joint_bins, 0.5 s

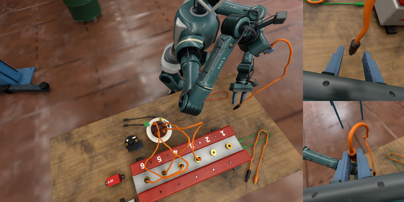R joints 120 80 -48 123 111 -93 32, 317 -283 1288, 77 34 -54, 40 -92 0, 14. L joints 98 -17 -117 78 75 -20 44, 395 -300 881, 17 -72 -68, -95 -31 9, 37. Torso joints 344. Base. Camera 59 -799 1711, -19 39 -90, 95 32 -7

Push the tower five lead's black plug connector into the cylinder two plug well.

128 128 128 128 128 128 128 1 108 121 139 106 136 118 99 87 128 128 128 128
